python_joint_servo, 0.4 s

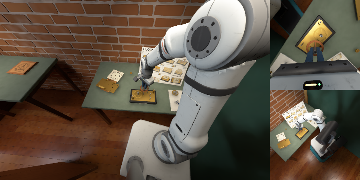R joints -31 14 127 1 39 63, 399 207 150, -1 0 -100, 54 84 0, 12. Torso joints 469. Base. Camera -8 169 708, 53 15 -83, 27 -96 0
arm.servo_j([-0.543, 0.251, 2.209, 0.014, 0.688, 1.103])
arm.gripper.move(0.012)
torso.move(0.469)
base.move(0.000, 0.000, 0.000)

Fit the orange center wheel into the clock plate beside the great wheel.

arm.servo_j([-0.543, 0.263, 2.214, 0.014, 0.670, 1.102])
arm.gripper.move(0.000)
base.move(0.000, 0.000, 0.001)
